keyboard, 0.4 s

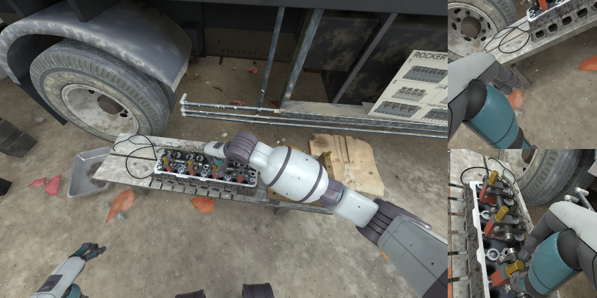R -36 660 376, 1 100 1, -70 0 71, 10, tips 22 36 153, 23 79 155, 9 54 93. L -431 696 -18, 0 100 0, 10 0 -100, 119, tips 21 13 152, 30 -130 154, 6 -130 154. Base. Head -6 55. Camera 1189, 0 82 57, 100 0 0

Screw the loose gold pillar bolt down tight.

R> a2 f7 q11 x1 thumb 0 0 1 index 0 2 0
